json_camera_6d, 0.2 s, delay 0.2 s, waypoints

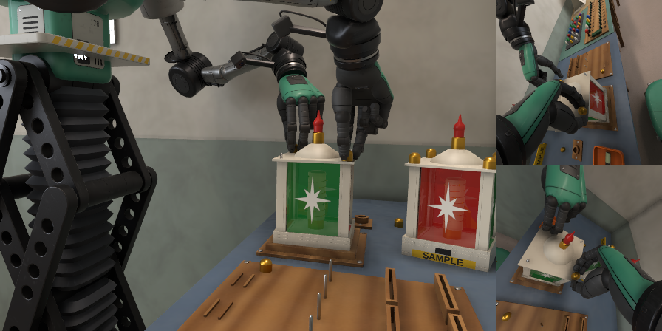R 153 -24 614, -7 99 10, 49 -5 87, 19, tips 15 30 124, 24 63 125, 6 64 125, -10 41 58, -22 40 53. L 85 -40 746, 4 99 11, -15 -10 98, 20, tips 15 -29 124, 23 -63 125, 6 -64 125, -10 -41 58, -22 -40 52. Base. Camera 1028, 0 -99 -13
{"right": {"position": [0.153, -0.024, 0.614], "rotation": [-0.868, -0.110, 0.484, 0.491, -0.051, 0.869], "gripper": 0.019, "thumb": [0.015, 0.030, 0.124], "index": [0.024, 0.063, 0.125], "middle": [0.006, 0.064, 0.125], "ring": [-0.010, 0.041, 0.058], "little": [-0.022, 0.040, 0.053]}, "left": {"position": [0.085, -0.040, 0.746], "rotation": [-0.987, 0.051, -0.150, -0.155, -0.099, 0.983], "gripper": 0.020, "thumb": [0.015, -0.029, 0.124], "index": [0.023, -0.063, 0.125], "middle": [0.006, -0.064, 0.125], "ring": [-0.010, -0.041, 0.058], "little": [-0.022, -0.040, 0.052]}, "base": [0.000, 0.000, 0.000]}

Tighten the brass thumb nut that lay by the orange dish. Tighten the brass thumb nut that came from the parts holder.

{"right": {"position": [0.153, -0.024, 0.614], "rotation": [-0.947, 0.021, -0.322, -0.322, -0.110, 0.940], "gripper": 0.009, "thumb": [0.015, 0.035, 0.124], "index": [0.024, 0.058, 0.125], "middle": [0.007, 0.060, 0.125], "ring": [-0.010, 0.040, 0.066], "little": [-0.021, 0.039, 0.059]}, "left": {"position": [0.085, -0.039, 0.746], "rotation": [-0.544, 0.118, -0.831, -0.839, -0.057, 0.542], "gripper": 0.010, "thumb": [0.015, -0.034, 0.124], "index": [0.023, -0.059, 0.125], "middle": [0.006, -0.059, 0.125], "ring": [-0.010, -0.040, 0.066], "little": [-0.021, -0.039, 0.060]}, "base": [-0.001, -0.001, 0.000]}
